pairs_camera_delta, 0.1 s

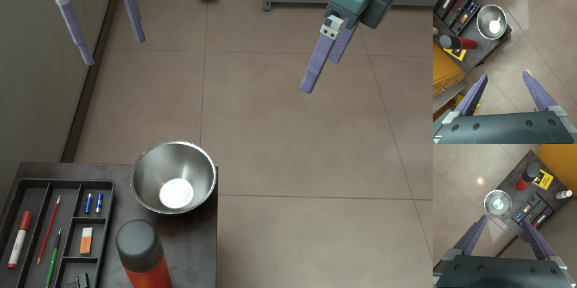R -163 -157 634, 15 74 65, -80 48 -36, 80. L 156 -111 584, -14 60 78, 59 -58 56, 80. Camera 876, 2 -60 -80

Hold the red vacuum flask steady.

R: position x=+2 y=+12 z=-6 rotation rx=-2.5 ry=+1.2 rz=+1.6 | L: position x=-3 y=+15 z=+0 rotation rx=-2.5 ry=-0.3 rz=+2.1
